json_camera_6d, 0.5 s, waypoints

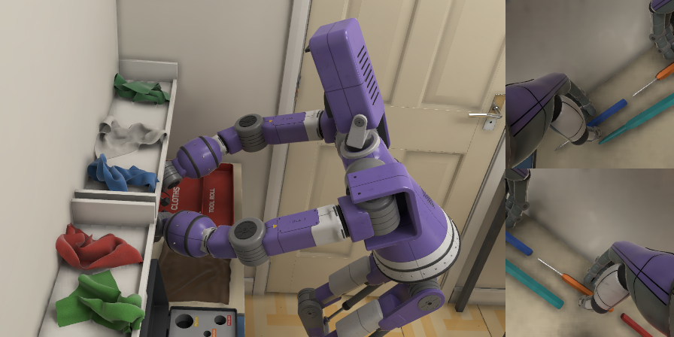R -386 179 1872, -15 80 59, -98 -6 -16, 22, tips 15 28 125, 21 66 125, 4 65 125, -12 66 122. L -381 282 1732, -14 79 59, 99 14 5, 21, tips 16 -29 125, 21 -65 126, 4 -65 126, -12 -66 121. Base. Camera 1305, 9 -80 -59
{"right": {"position": [-0.386, 0.179, 1.872], "rotation": [0.094, 0.601, -0.794, -0.984, -0.064, -0.165], "gripper": 0.022, "thumb": [0.015, 0.028, 0.125], "index": [0.021, 0.066, 0.125], "middle": [0.004, 0.065, 0.125], "ring": [-0.012, 0.066, 0.122]}, "left": {"position": [-0.381, 0.282, 1.732], "rotation": [0.046, -0.594, 0.803, 0.989, 0.142, 0.049], "gripper": 0.021, "thumb": [0.016, -0.029, 0.125], "index": [0.021, -0.065, 0.126], "middle": [0.004, -0.065, 0.126], "ring": [-0.012, -0.066, 0.121]}, "base": [0.000, 0.000, 0.000]}

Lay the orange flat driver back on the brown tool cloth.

{"right": {"position": [-0.387, 0.182, 1.875], "rotation": [0.093, 0.601, -0.794, -0.984, -0.065, -0.164], "gripper": 0.022, "thumb": [0.015, 0.028, 0.124], "index": [0.021, 0.066, 0.125], "middle": [0.004, 0.065, 0.125], "ring": [-0.012, 0.066, 0.122]}, "left": {"position": [-0.383, 0.285, 1.734], "rotation": [0.045, -0.594, 0.803, 0.989, 0.142, 0.050], "gripper": 0.022, "thumb": [0.014, -0.028, 0.124], "index": [0.021, -0.065, 0.126], "middle": [0.004, -0.065, 0.126], "ring": [-0.012, -0.065, 0.121]}, "base": [0.000, 0.000, 0.000]}
